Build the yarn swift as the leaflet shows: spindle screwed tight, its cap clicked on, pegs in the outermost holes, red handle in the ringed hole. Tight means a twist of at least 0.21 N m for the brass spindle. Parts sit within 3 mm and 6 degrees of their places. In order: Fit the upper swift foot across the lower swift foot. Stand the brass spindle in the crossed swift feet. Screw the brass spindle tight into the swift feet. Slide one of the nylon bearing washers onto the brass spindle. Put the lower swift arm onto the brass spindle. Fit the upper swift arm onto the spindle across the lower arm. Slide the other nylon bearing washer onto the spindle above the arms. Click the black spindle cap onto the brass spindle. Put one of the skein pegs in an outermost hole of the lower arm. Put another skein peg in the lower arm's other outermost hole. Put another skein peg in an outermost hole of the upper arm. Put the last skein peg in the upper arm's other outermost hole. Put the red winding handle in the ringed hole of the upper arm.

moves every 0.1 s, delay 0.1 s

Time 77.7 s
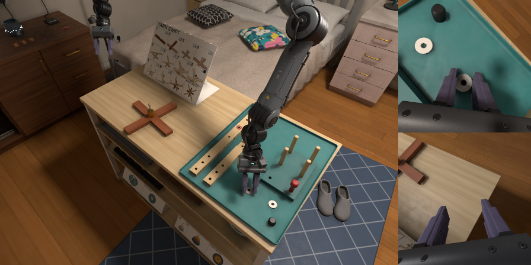C548 R379664531497579439400500505057e388558630 L545704361497583444400499504028e578582427

L483477517500504499500
L470485530500508500500
L462492538500511500500
L461496539500512500500
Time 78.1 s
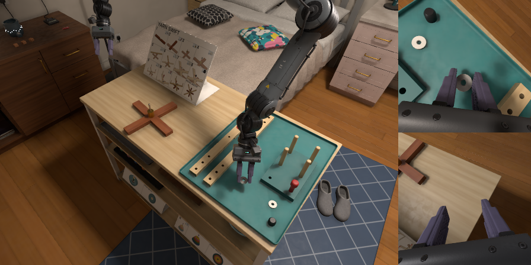C548 R379664531497579439400500505057e388558629 L537695369494583445401500510028e583575426

L461497538500512500500
L461497539500513500500e491501497
L461497539500514500500e489501496
L461497539500515500500e487503496
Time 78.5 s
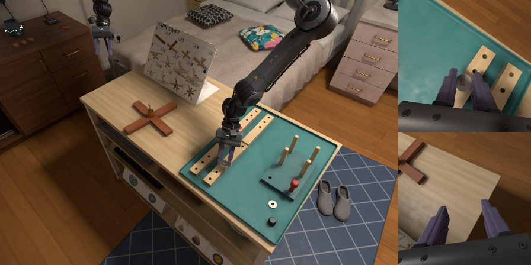C548 R379664531497579439400500505057e388557629 L520694386484583447404500529028e581575425

L461497539500515501500
L461496539500515501500
L462495540501515500500
L462494540501516500500
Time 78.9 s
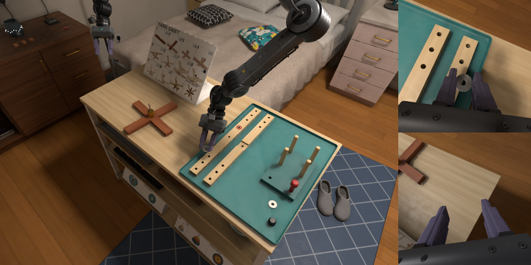C548 R379664531497579439400500505057e388558630 L503692404472583451413500550028e576576424

L461492539500516500500e479503496
L462492540500515500500e475502495
L462491540500515500500
L463490540500515500500
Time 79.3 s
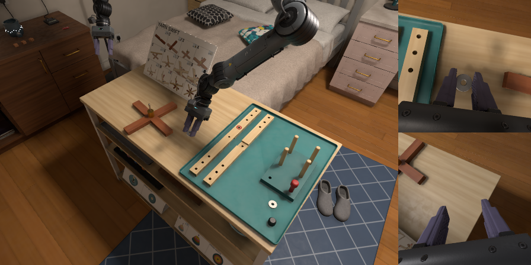C548 R379664531497579439400500505057e388558629 L486689422461583460428500569028e567578422

L462489540500515500500
L462489539500514500500
L463489539501513500500
L463489539501513500500e467503501
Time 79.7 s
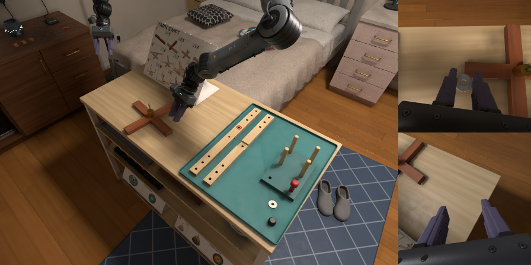C548 R379664531497579439400500505057e388558630 L469684439454583469445500584028e555580422

L463490539500512500500e464504503
L465492538500510500500e465507506
L472496532500507500500
L479498523500505500500
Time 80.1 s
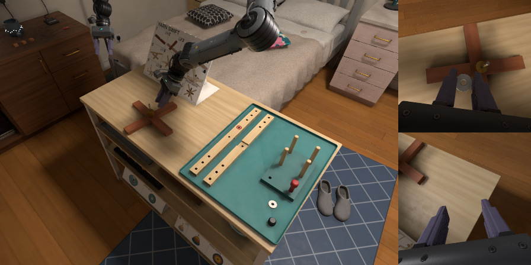C548 R379664531497579439400500505057e388558630 L453680457449583478461500592028e540583423

L489499511
L497500503
hold
hold
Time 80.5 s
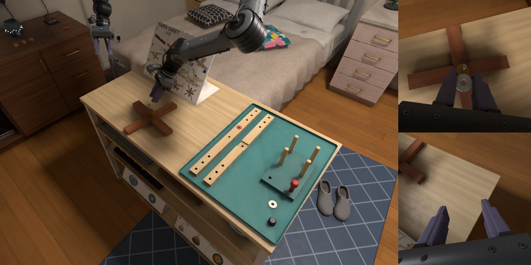C548 R379664531497579439400500505057e388558630 L448679463448583481465500594028e534585425

hold
L489501495
L479503491
L481506493
